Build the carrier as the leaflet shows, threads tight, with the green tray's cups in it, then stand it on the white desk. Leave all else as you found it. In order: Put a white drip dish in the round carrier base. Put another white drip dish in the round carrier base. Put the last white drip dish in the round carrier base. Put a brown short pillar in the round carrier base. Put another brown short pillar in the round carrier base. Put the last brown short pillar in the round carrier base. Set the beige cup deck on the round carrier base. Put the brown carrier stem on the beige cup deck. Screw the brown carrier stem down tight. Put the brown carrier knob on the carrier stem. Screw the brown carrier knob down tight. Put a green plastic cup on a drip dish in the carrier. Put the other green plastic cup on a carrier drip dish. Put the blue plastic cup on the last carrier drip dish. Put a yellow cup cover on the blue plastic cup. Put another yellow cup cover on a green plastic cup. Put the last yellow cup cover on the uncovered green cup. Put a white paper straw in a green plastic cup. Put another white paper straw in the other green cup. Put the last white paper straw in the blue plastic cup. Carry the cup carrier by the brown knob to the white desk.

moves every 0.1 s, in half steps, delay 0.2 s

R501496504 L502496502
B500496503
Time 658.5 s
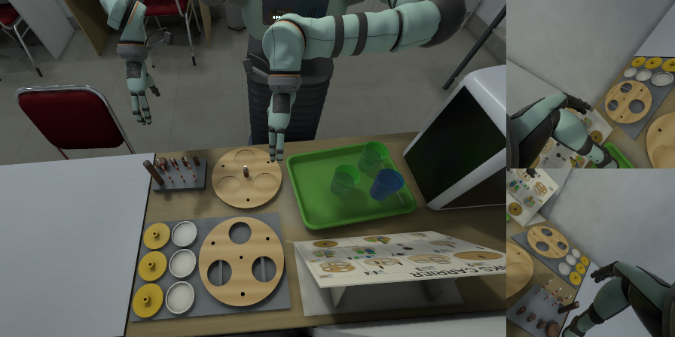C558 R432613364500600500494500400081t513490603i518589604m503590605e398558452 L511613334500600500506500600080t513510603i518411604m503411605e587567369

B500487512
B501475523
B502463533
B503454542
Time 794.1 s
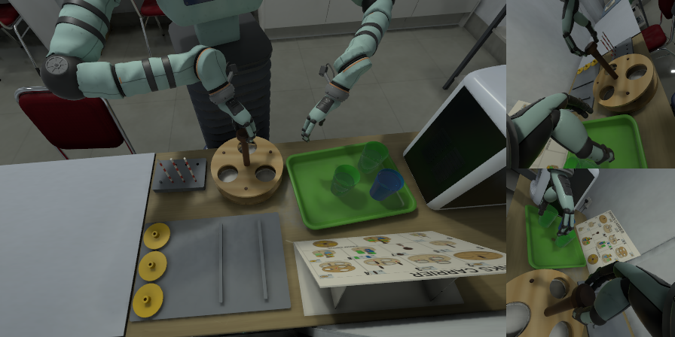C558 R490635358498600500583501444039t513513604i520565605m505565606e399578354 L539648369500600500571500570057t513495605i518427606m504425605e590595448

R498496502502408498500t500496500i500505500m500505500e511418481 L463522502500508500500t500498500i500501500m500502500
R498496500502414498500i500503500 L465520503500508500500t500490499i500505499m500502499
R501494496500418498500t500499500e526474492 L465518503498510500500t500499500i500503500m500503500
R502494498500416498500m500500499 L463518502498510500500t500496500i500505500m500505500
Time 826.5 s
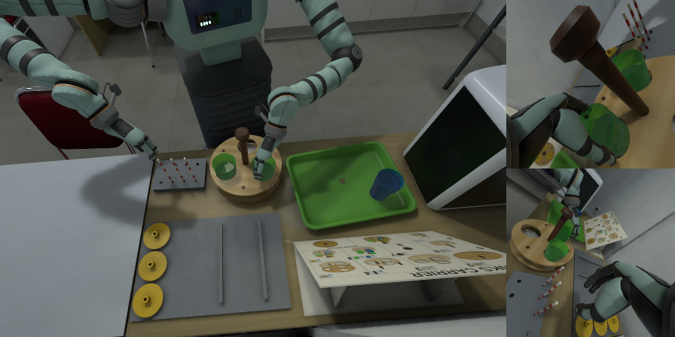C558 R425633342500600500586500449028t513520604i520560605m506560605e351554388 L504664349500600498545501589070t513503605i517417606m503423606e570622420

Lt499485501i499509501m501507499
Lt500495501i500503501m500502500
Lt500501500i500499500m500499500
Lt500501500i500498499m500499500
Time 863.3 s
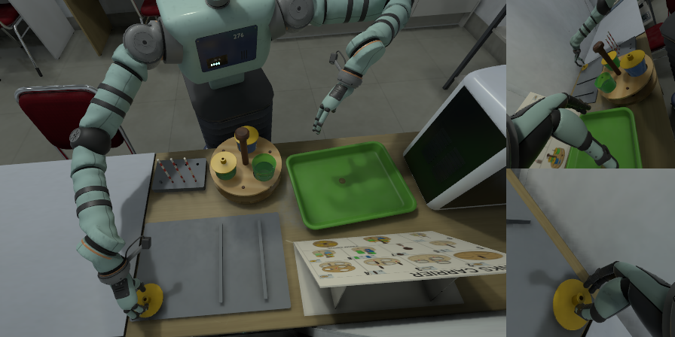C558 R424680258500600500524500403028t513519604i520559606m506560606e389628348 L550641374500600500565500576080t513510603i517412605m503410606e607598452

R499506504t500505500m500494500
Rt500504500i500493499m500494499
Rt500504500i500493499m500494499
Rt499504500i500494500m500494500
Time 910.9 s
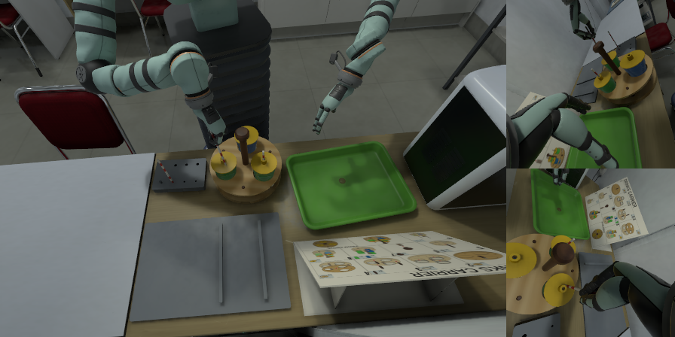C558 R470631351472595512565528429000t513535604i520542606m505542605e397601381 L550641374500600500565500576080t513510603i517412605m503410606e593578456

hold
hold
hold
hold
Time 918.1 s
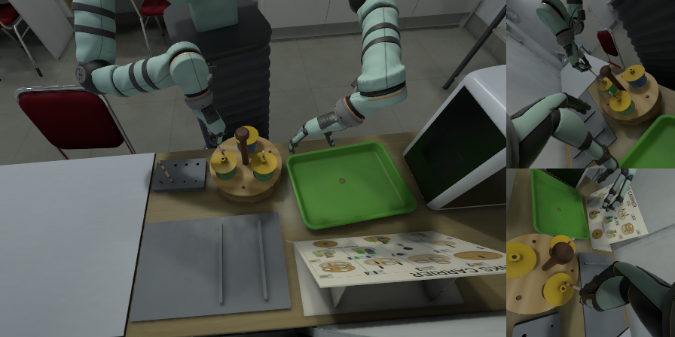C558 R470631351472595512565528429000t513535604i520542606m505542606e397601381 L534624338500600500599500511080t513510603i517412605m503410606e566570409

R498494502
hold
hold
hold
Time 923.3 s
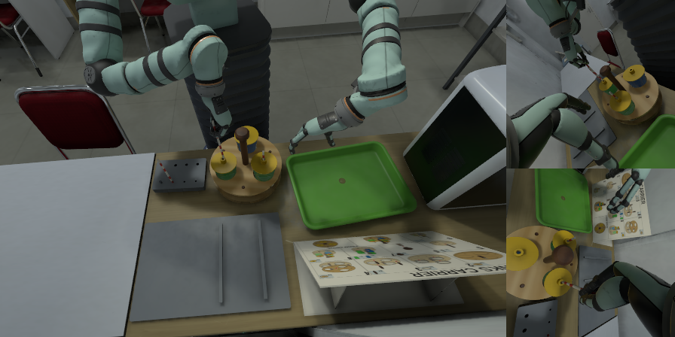C558 R472625353456589510559538428000t513535604i520542606m505542606e407597375 L534624338500600500599500511080t513510603i517412605m503410606e566570409

hold
hold
hold
hold
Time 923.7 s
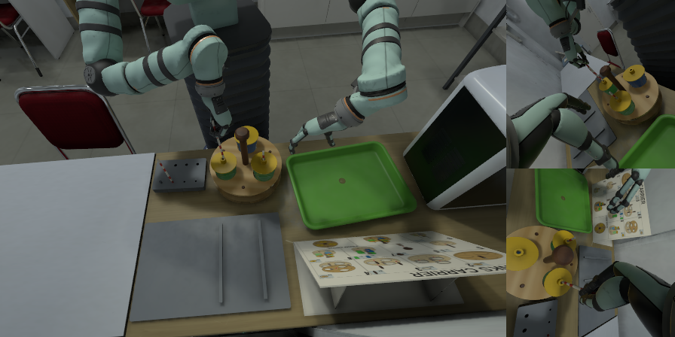C558 R472625353456589510559538428000t513535604i520542606m505542606e407597375 L534624338500600500599500511080t513510603i517412605m503410606e566570409

hold
hold
hold
hold
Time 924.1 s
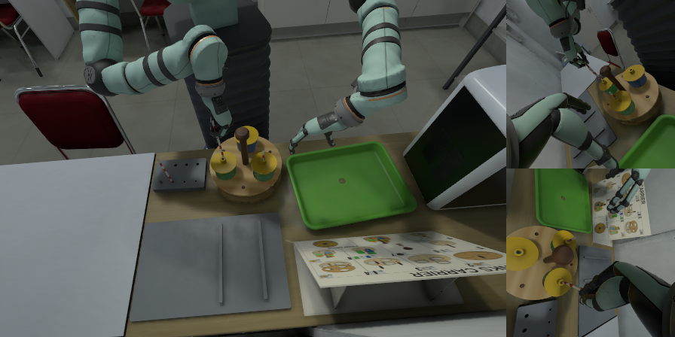C558 R472625353456589510559538428000t513535604i520542606m505542606e407597375 L534624338500600500599500511080t513510603i517412605m503410606e566570409

hold
R495500503
R495504503
hold
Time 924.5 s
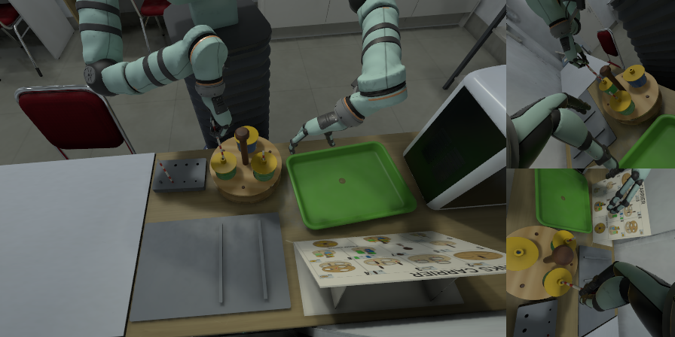C558 R471625353456589510559538428000t513535604i520542606m505542606e407597375 L534624338500600500599500511080t513510603i517412605m503410606e566570409

R498498502
hold
hold
hold
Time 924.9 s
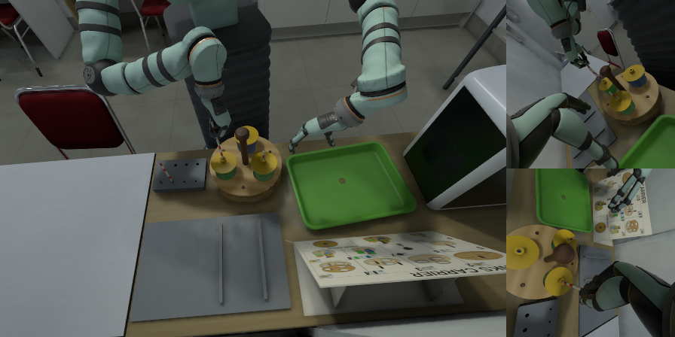C558 R471626353456589510559538428000t513535604i520542606m505542606e406598375 L534624338500600500599500511080t513510603i517412605m503410606e566570409

hold
hold
hold
hold
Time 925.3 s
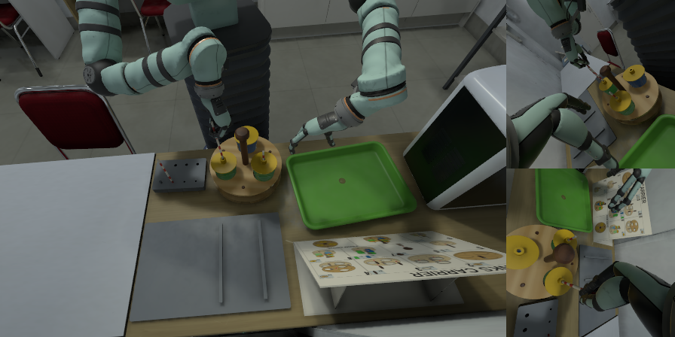C558 R471626353456589510559538428000t513535604i520542606m505542606e406598375 L534624338500600500599500511080t513510603i517412605m503410606e566570409

hold
hold
hold
hold
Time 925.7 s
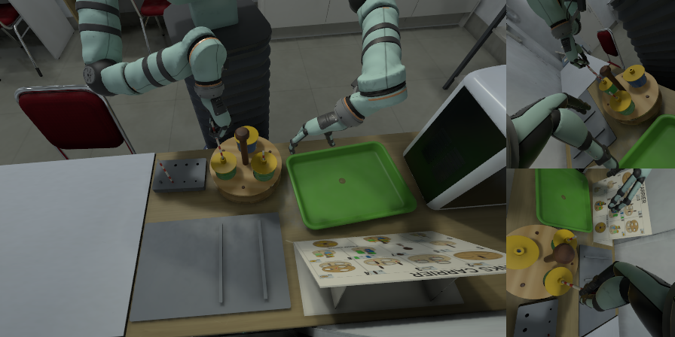C558 R471626353456589510559538428000t513535604i520542606m505542606e406598375 L534624338500600500599500511080t513510603i517412605m503410606e566570409

hold
hold
hold
hold
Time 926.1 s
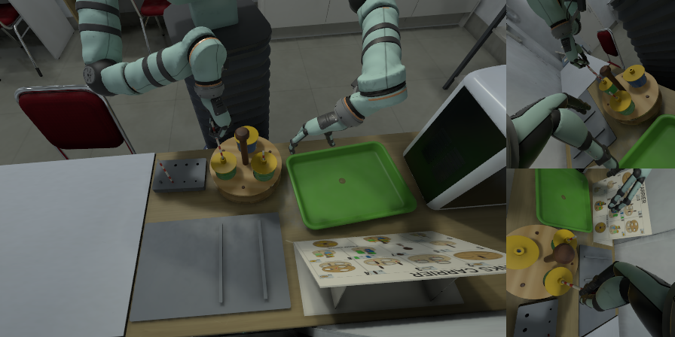C558 R471626353456589510559538428000t513535604i520542606m505542606e406598375 L534624338500600500599500511080t513510603i517412605m503410606e566570409

hold
hold
hold
hold
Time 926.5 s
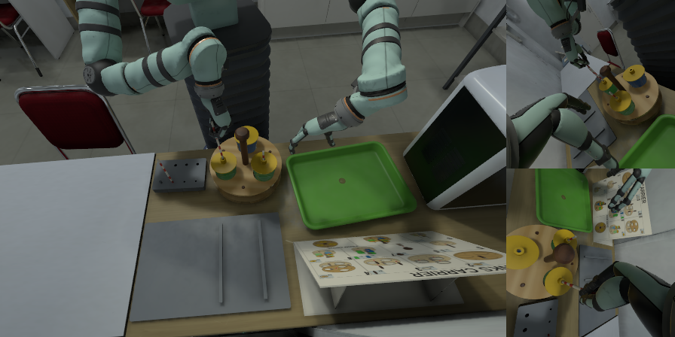C558 R471626353456589510559538428000t513535604i520542606m505542606e406598375 L534624338500600500599500511080t513510603i517412605m503410606e566570409

hold
hold
hold
hold
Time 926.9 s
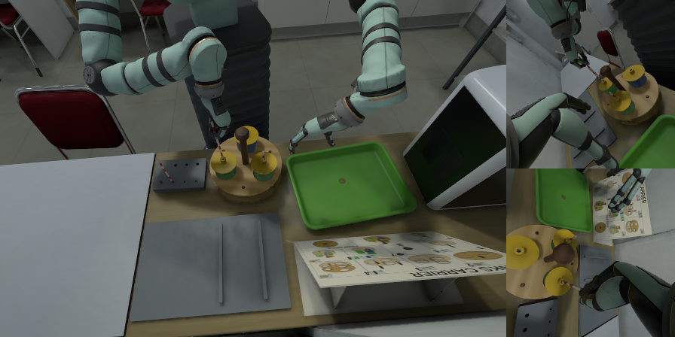C558 R471626353456589510559538428000t513535604i520542606m505542606e406598375 L534624338500600500599500511080t513510603i517412605m503410606e566570409

R500498502
R502502502
R502506502
R500508502
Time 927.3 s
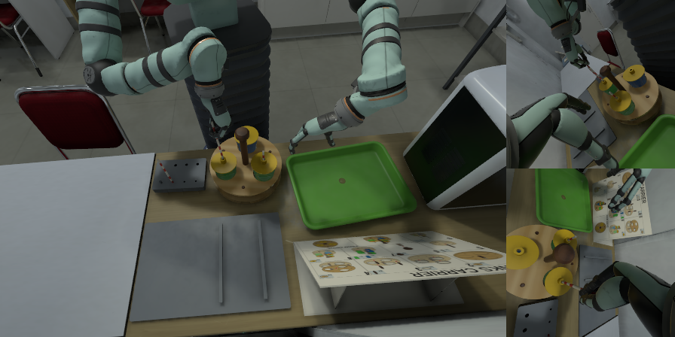C558 R471626353456589510559538428000t513535604i520542606m505542606e406598375 L534624338500600500599500511080t513510603i517412605m503410606e566570409

hold
hold
hold
R498498502
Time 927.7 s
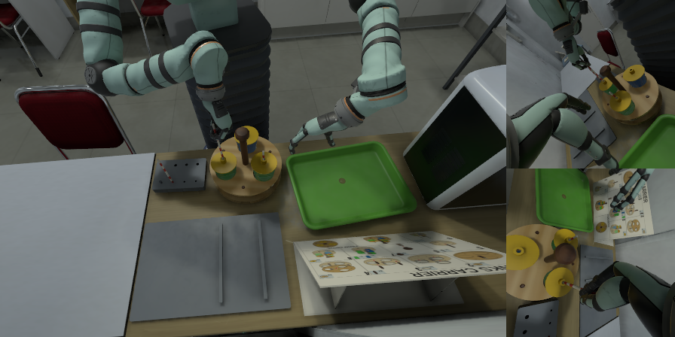C558 R471627353456589510559538428000t513535604i520542606m505542606e406598376 L534624338500600500599500511080t513510603i517412605m503410606e566570409

hold
hold
hold
hold
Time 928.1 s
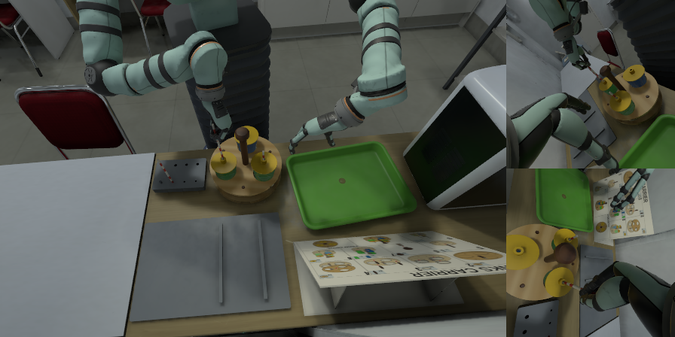C558 R471628353456589510559538428000t513535604i520542606m505542606e406598376 L534624338500600500599500511080t513510603i517412605m503410606e566570409

hold
hold
hold
hold
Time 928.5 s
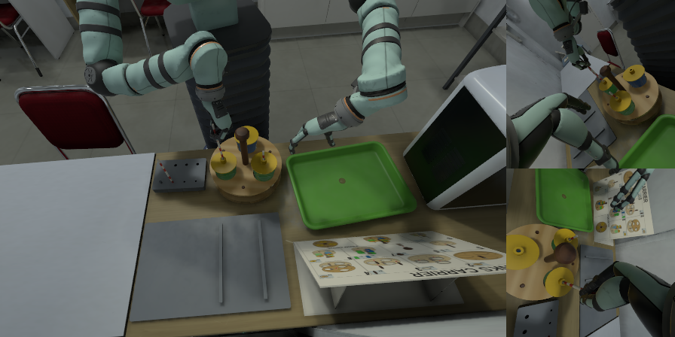C558 R471628353456589510559538428000t513535604i520542606m505542606e406598376 L534624338500600500599500511080t513510603i517412605m503410606e566570409

hold
hold
hold
hold
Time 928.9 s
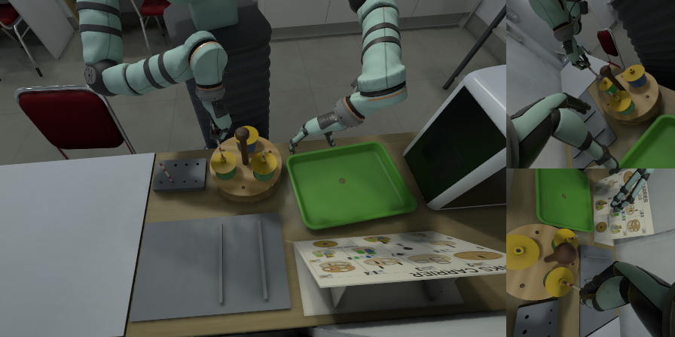C558 R471628353456589510559538428000t513535604i520542606m505542606e406598376 L534624338500600500599500511080t513510603i517412605m503410606e566570409

hold
hold
hold
hold
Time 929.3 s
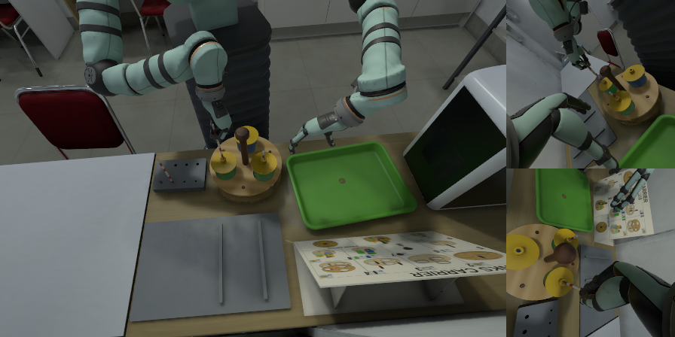C558 R471628353456589510559538428000t513535604i520542606m505542606e406598376 L534624338500600500599500511080t513510603i517412605m503410606e566570409

hold
hold
hold
hold
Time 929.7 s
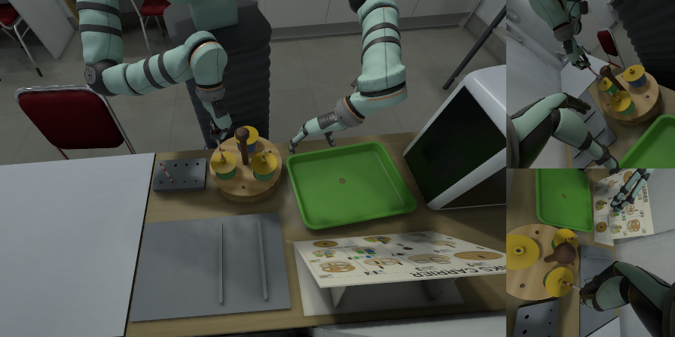C558 R471628353456589510559538428000t513535604i520542606m505542606e406598376 L534624338500600500599500511080t513510603i517412605m503410606e566570409

R502514502500500502500
R502530502
R502540502500500502500
R502544502500500502500
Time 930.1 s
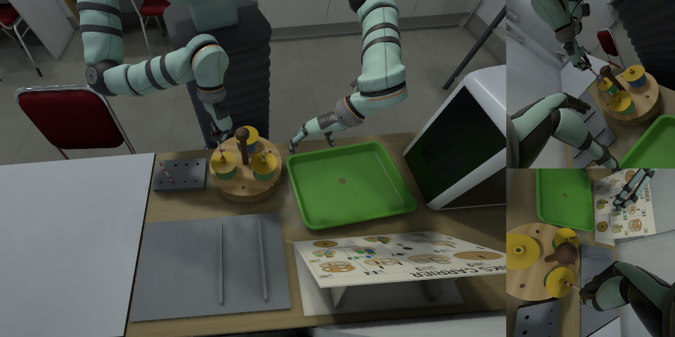C558 R471631353455588510558538429000t513535604i520542606m505542606e406599377 L534624338500600500599500511080t513510603i517412605m503410606e566570409

R500550502
R498554502
R498548502
R500538502
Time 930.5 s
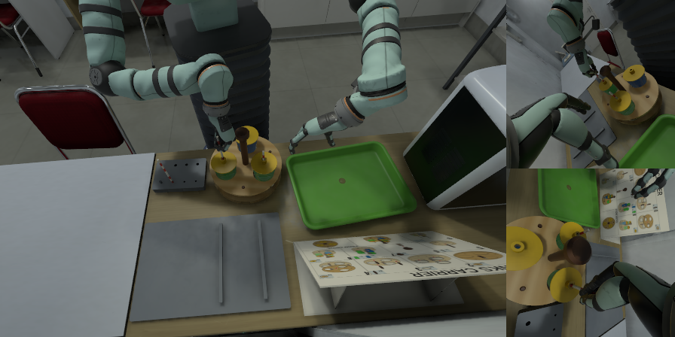C558 R472643353453588511558539429000t513535604i520542606m505542606e406601379 L534624338500600500599500511080t513510603i517412605m503410606e566570409

R499522504
hold
hold
hold
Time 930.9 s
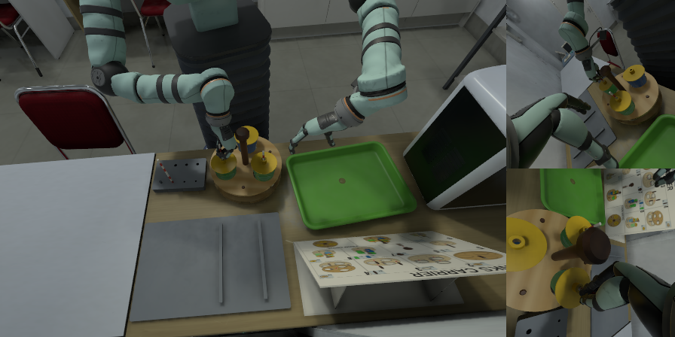C558 R472649353454588510558539429000t513535604i520542606m505542606e406602381 L534624338500600500599500511080t513510603i517412605m503410606e566570409

hold
Rt500499501i501503501m500499499
Rt500488503i502513503m499493491
Rt500472502i500531502m499489476
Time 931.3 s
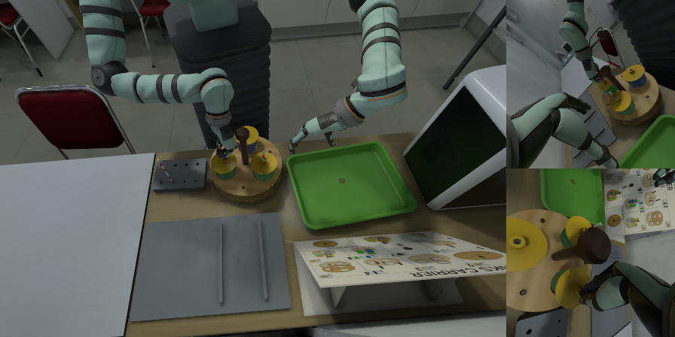C558 R472649353454588510558539429000t513534605i520543606m505542605e406602381 L534624338500600500599500511080t513510603i517412605m503410606e566570409

Rt500465499i494539499m500493465
Rt501471497i493533496m500501469
Rt500478496i494520496m501504484
Rt500488497i496510497
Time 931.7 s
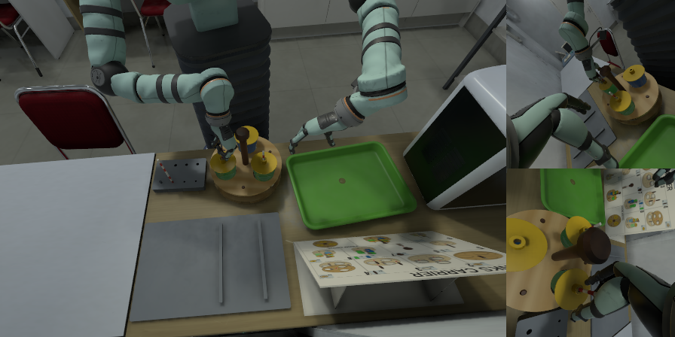C558 R472649353454588510558539429042t513501606i516579607m504533570e406602381 L534624338500600500599500511080t513510603i517412605m503410606e566570409

Rm501502497
hold
hold
hold
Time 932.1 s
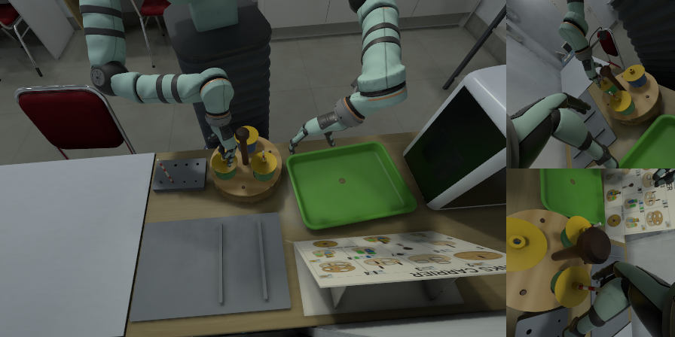C558 R471649353454588510558539428060t513490603i513588604m505537563e406602381 L534624338500600500599500511080t513510603i517412605m503410606e566570409

hold
hold
hold
hold
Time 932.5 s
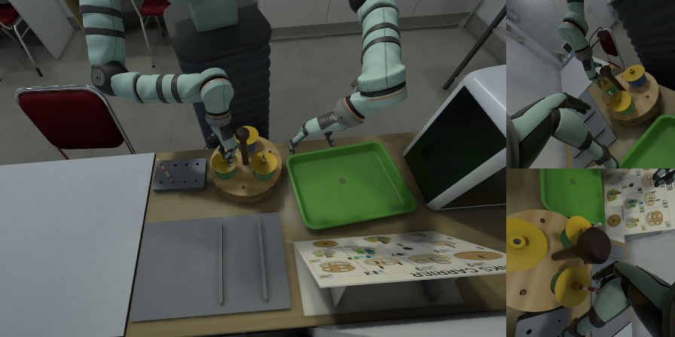C558 R472649353454588510558539429060t513490603i513588604m506537562e406602381 L534624338500600500599500511080t513510603i517412605m503410606e566570409

hold
hold
hold
hold
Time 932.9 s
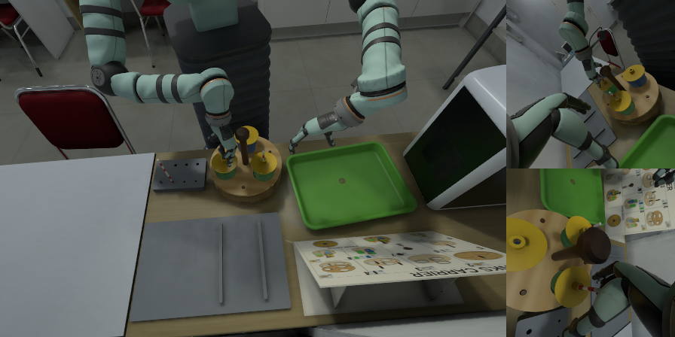C558 R472649353454588510558539429060t513490603i513588604m506537562e406602381 L534624338500600500599500511080t513510603i517412605m503410606e566570409

hold
hold
hold
hold
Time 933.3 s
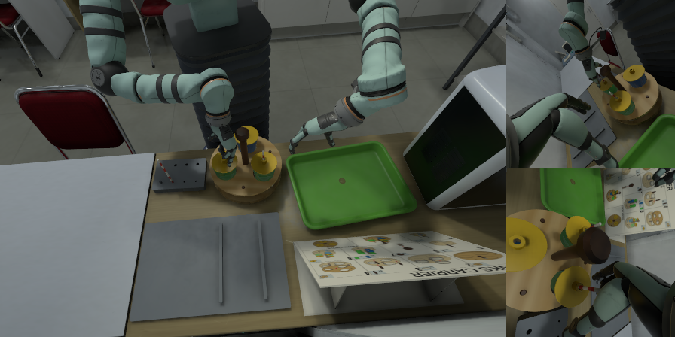C558 R472649353454588510558539429060t513490603i513588604m506537562e406602381 L534624338500600500599500511080t513510603i517412605m503410606e566570409

hold
hold
hold
hold
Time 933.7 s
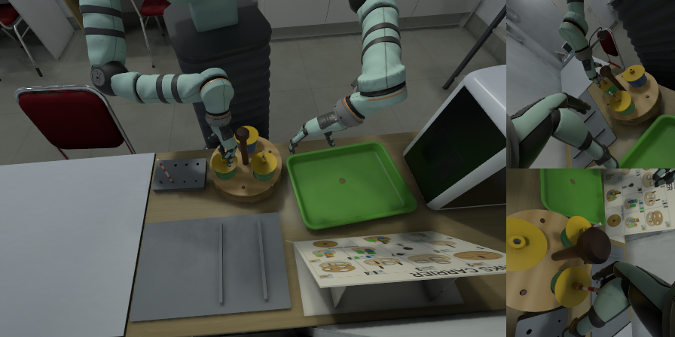C558 R472649353454588510558539429060t513490603i513588604m506537562e406602381 L534624338500600500599500511080t513510603i517412605m503410606e566570409

hold
hold
R500482502
R500464502
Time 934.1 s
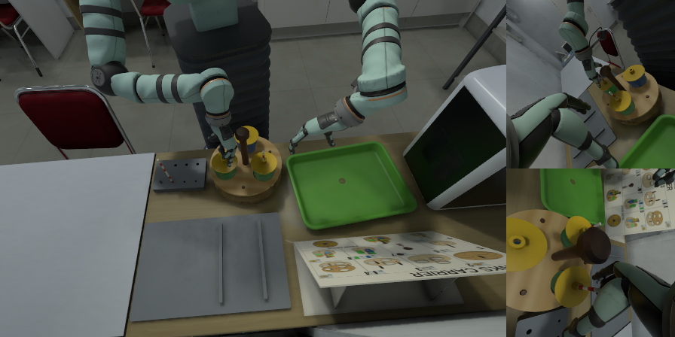C558 R472649353454588510558539429060t513490603i513588604m506537562e406602381 L534624338500600500599500511080t513510603i517412605m503410606e566570409

R498458500
R498458500
R500458502
R500464502
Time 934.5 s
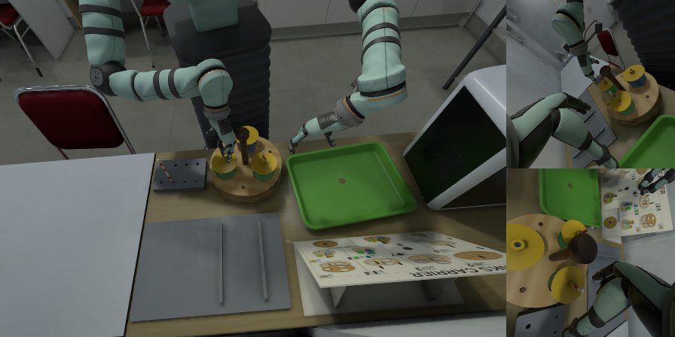C558 R471641353454588510558539428060t513490603i513588604m506537562e406601379 L534624338500600500599500511080t513510603i517412605m503410606e566570409

R500478502
hold
hold
hold
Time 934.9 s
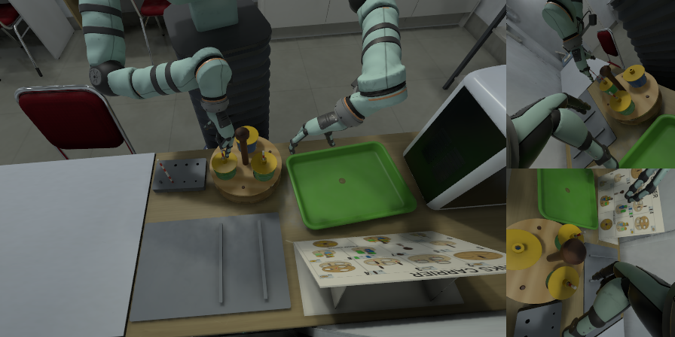C558 R472636353454588510558539429060t513490603i513588604m506537562e406601379 L534624338500600500599500511080t513510603i517412605m503410606e566570409

hold
Ri501501500m500500501
Ri503501500m499501511
Ri505501500m498512530
